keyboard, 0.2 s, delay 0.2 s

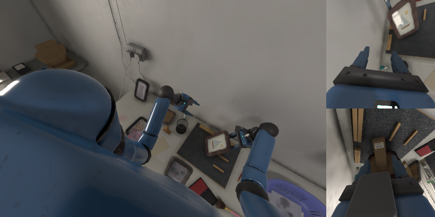R 412 750 278, -42 91 6, -14 0 -99, 62. L 182 606 430, 74 67 3, -49 58 -65, 62. Base. Camera 1746, 0 81 58, 100 0 0

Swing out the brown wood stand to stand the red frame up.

R> d14 r9 s24 i8 e8
